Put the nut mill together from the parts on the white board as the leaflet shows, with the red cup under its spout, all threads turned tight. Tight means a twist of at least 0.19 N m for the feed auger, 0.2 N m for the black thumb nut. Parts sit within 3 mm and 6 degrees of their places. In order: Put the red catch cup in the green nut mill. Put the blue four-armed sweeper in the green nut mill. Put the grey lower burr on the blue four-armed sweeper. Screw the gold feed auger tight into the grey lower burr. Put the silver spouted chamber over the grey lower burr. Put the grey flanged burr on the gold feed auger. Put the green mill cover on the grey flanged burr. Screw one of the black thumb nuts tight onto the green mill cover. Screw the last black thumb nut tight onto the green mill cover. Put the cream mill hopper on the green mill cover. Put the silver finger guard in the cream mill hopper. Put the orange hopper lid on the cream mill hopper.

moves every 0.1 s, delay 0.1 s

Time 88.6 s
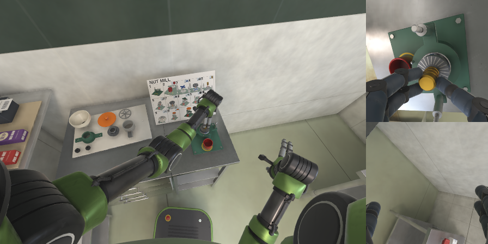C557 R603670315541562566533422553126t500425646i512574647m488574647e543656220 L532701376495597476515524596016t500520645i512485646m488488645e483633301

L497500499501439499500t500502499i500496500m500495500
L497500500501430499500
L497499499501428500500i500498500
L497499499501428500500
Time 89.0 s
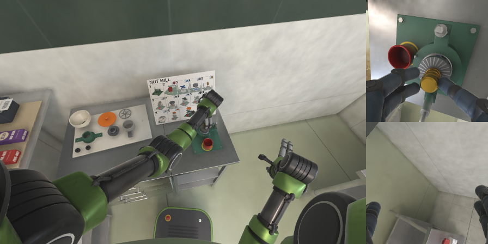C557 R603670316541562566533422553126t500425646i512574647m488574647e543656221 L532701376509597477463524590025t500524645i512481646m488483645e484632302

L497499498501428501500
L497499497501428501500
L498498497500428500500t500499501i500498500m500497501
L499499497500429500500t500500501i500497500m500496501
